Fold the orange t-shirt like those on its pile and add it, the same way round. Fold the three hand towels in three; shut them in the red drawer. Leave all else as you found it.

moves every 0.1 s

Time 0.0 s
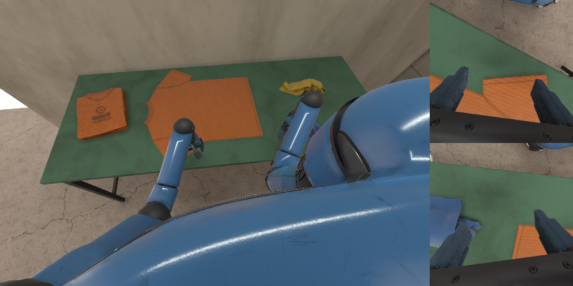C562 R589681362500600500408500461094e555646293 L471694341500600500408500462094e452642264 E477562

hold
E491496
E467488
E434475
E401463
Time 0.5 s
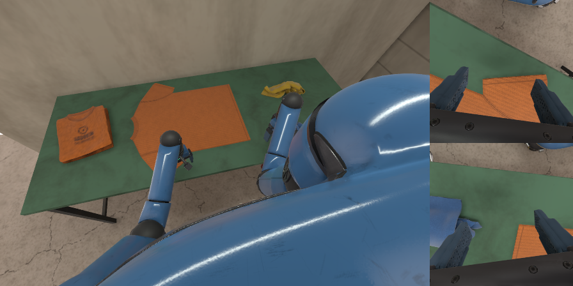C558 R566681374500600500416500446094e545647301 L454695334500600500415500447094e448643255 E467559

E378454
E369451
E375454
E397462
E431474
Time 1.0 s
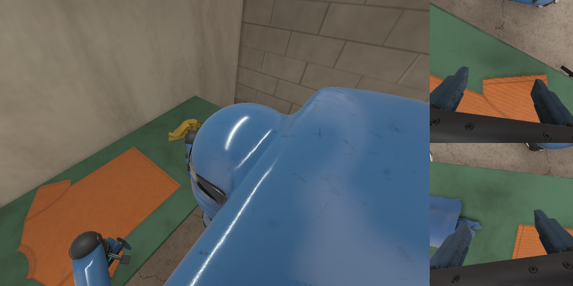C545 R470685383500600500465500406094e497651312 L404698283500600500465500406094e447647217 E430545

hold
hold
hold
hold
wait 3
E509502
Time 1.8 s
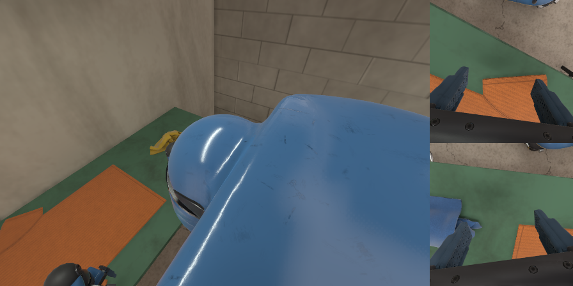C543 R457686380500600500473500404094e490652311 L400699275500600500472500404094e449648212 E426543

E532508
E564516
E597525
E622531
E636534
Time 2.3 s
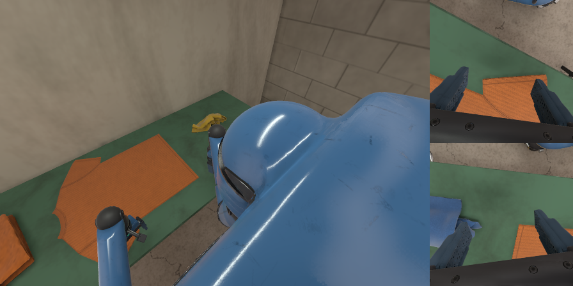C548 R513684386500600500440500420094e519650310 L422697308500600500440500420094e445646233 E446548

E635533
E620530
E593523
E558514
hold
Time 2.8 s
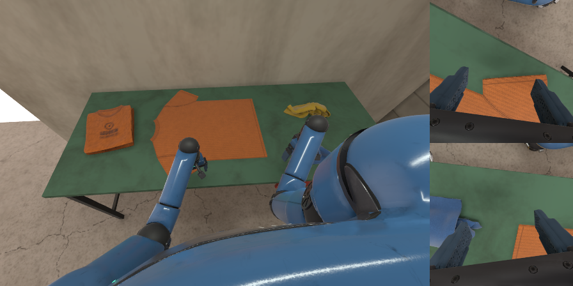C556 R594682356500600500406500465094e557648289 L475695341500600500406500466094e453644264 E479556

hold
hold
hold
hold
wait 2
B504499493
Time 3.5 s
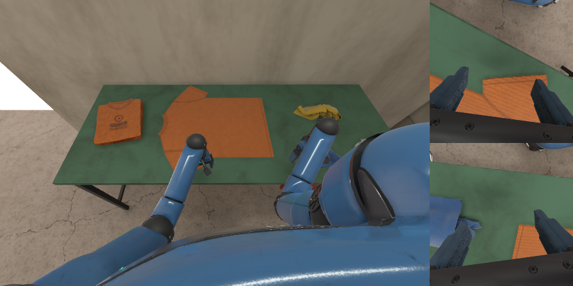C557 R601682350500600500404500471094e561647285 L482695342500600500404500472094e455644267 E483557

B511498479
B519496464
B526494453
B530493446
B530493444
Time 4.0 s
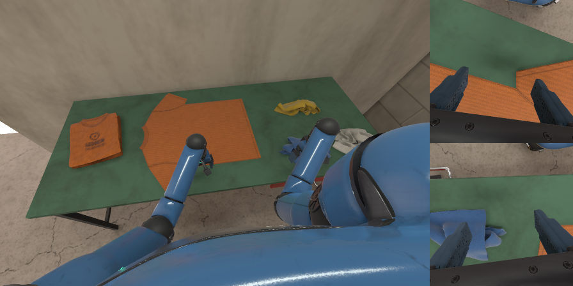C557 R601682350500600500404500471094e560647284 L482695342500600500404500472094e455644264 E483557

B528493446
B524494454
B518496466
B509498481
hold
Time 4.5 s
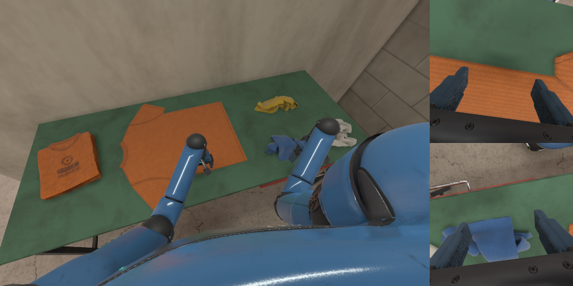C557 R601682349500600500404500471094e560647284 L482695342500600500404500472094e455644266 E483557

hold
hold
hold
hold
hold
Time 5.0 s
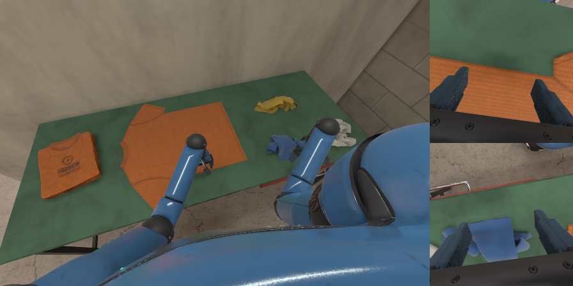C557 R601682350500600500404500471094e561647285 L482695342500600500404500472094e455644267 E483557

E508502
E529505
E553509
E566511
E556510
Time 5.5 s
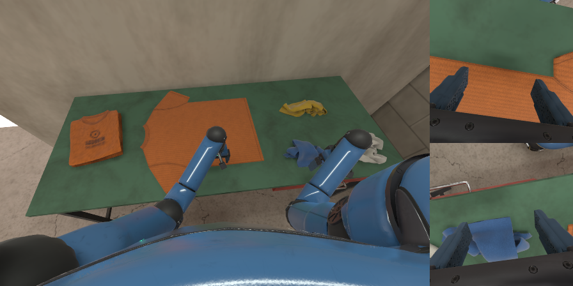C559 R623681326500600500400500492094e570647272 L505694344500600500400500493094e463643276 E495559

hold
hold
hold
hold
hold
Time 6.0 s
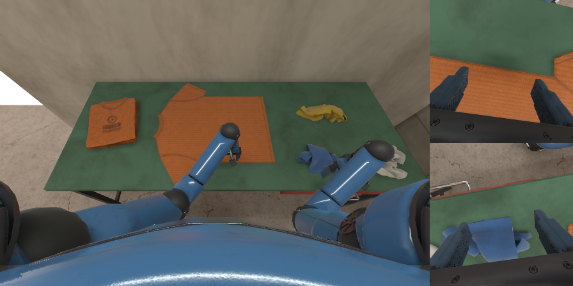C560 R630681316500600500400500500094e572647266 L513694343500600500400500501094e466643279 E500560

hold
hold
R487501507500493500497 L486500497500507500497
R473502515500486500500 L472500493500514500493
R468502517500484500500 L467500492500516500500
R469502517500484500500 L468500492500516500496
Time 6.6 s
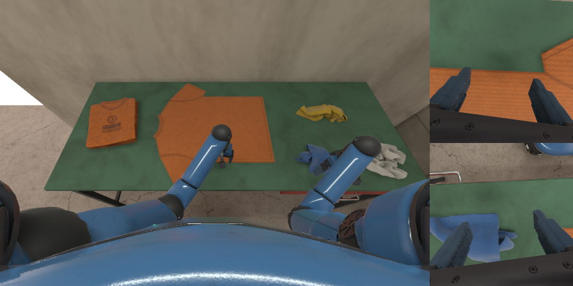C560 R621682321500600500401500484091e568648266 L504694341500600500401500517087e460646274 E500560

R470504516500484500493 L469501492500516500500
R472506516500484501489 L471501492500516500497
R474506516501484501500 L473501493500516501500
R475507516501484500497 L473502493500517501496
R476507515500484500500 L473502493500517500500
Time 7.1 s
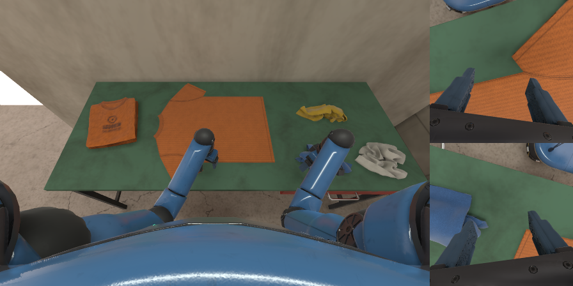C560 R606685330500600500411500455077e563648266 L488695337500600500412500547077e453649266 E500560

R476507515500484500496 L474502493500516500497
R478507515500484500500 L475502493500516501500
R479508514500484501497 L476502494500516501496
R481508514500484501500 L477502494500516500500
R483508514501484500495 L478503494500516500496
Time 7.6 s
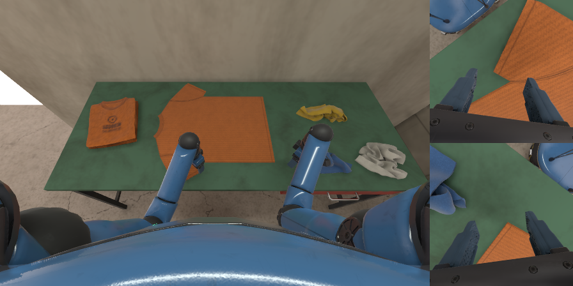C560 R594689338500600499429500430070e561648268 L474696334500600500430500572070e448650259 E500560

R484509513501484500500 L480503495500516501500
R484509513500485500496 L480505494500515501496
R485510513500485500500 L480506494500515500500
R485511513500485500495 L481507495500515500496
R486513512501485501500 L482508496500515500500
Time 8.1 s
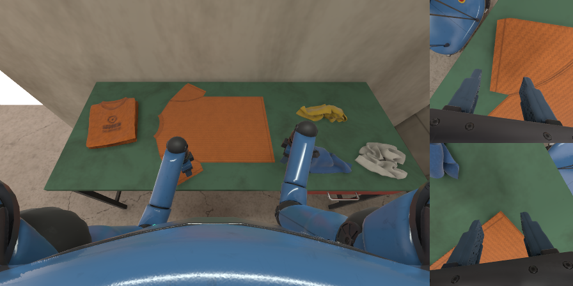C560 R585695346500600499453500412056e560648271 L463699331500600500454500589058e446651254 E500560

R487514512501485501495 L482509495500515500496
R488515512500485500500 L483510494500515501500
R489515512500485500496 L484511495500515501496
R490516511500485500500 L485512496500515500500
R490517511500485500495 L485512496500515500496
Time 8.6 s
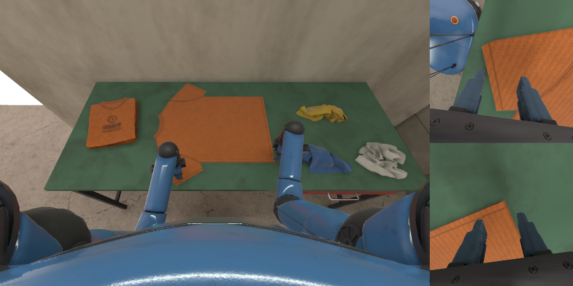C560 R579704352500600499480499402047e559646275 L454705328500600500482500598050e445651249 E500560

R491517511501485500500 L486513496500515500500
R493516510501486500500 L488512496501514500500
R496510505500491500500 L493507497501508501500
L498503499500503501500
R500499500 L500500500
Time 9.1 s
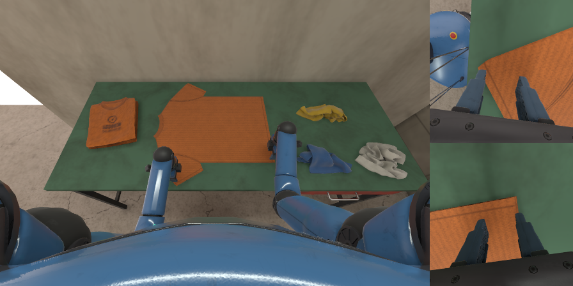C560 R576710356500600500500500400042e559645279 L449710327500600500501500600046e445651247 E500560

hold
hold
hold
R501507500 L501507499
R503513500 L502513499
R503514500 L502515499
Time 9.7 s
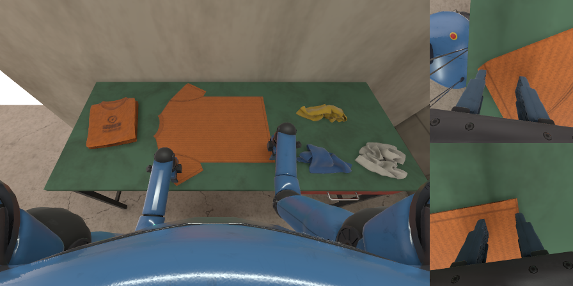C560 R576713356500600500499500400042e559645279 L450713327500600500501500600046e445651247 E500560

R502513500 L502513499
R501512499 L501511499
R501509500 L501509499
R500507500 L500508499
R500506500 L500506500
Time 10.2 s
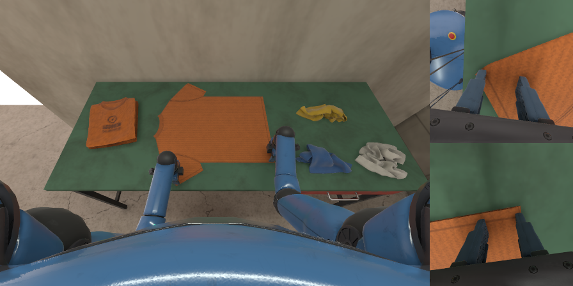C560 R577719356500600500499500400042e560645280 L450719326500600500501500600046e444651247 E500560

R500505499 L500505501
R500504500 L500504500
hold
hold
hold
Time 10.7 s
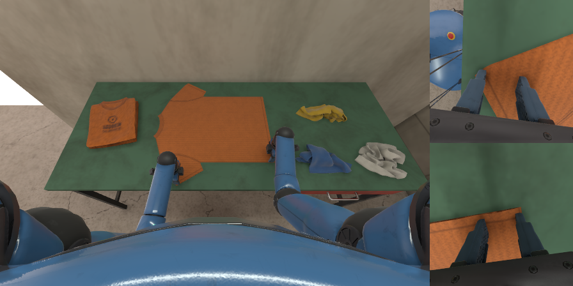C560 R577720357500600500499500400042e560645281 L450720327500600500501500600046e445651248 E500560

hold
hold
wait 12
R500503500500500500490 L500502500500500500490
R500502500500500500490 L500501500500500500490
R500502499499500500490 L500501500500500500490
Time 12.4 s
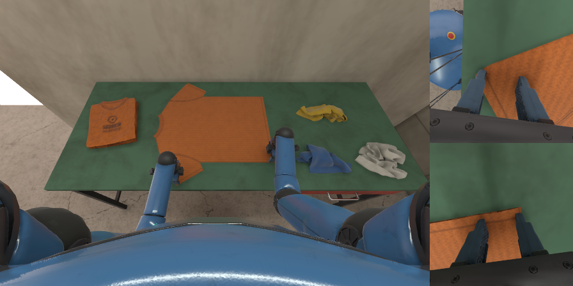C560 R577720357500600501499501400041e560645280 L450720327500600500501500600038e445651248 E500560

hold
R500502499499500500494 L500502500500500500496
hold
L500501499
R500502499500500500493 L500501499500499500490
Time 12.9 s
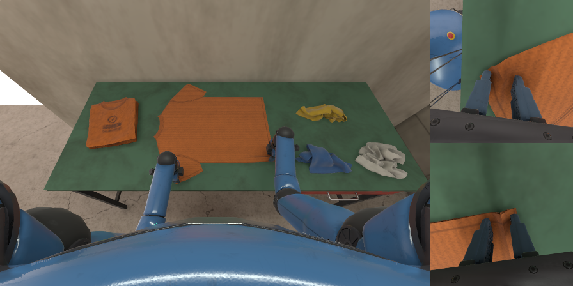C560 R577720357500600500499500400022e560645280 L450720327500600500501500600026e445651248 E500560

hold
L500502500500500500504
hold
hold
R500502499499500501494 L500501500499500500496
hold
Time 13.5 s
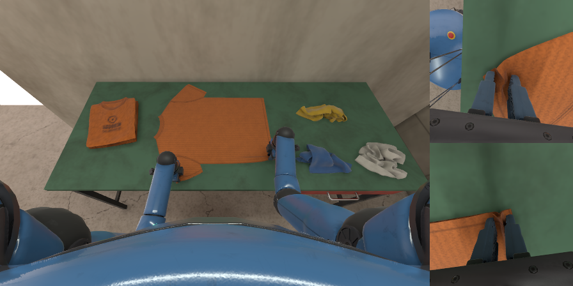C560 R577720357500600500499500400016e560645280 L450720327500600500501500600023e445651248 E500560

hold
hold
hold
hold
R500502499500500500494 L500502499500500500490
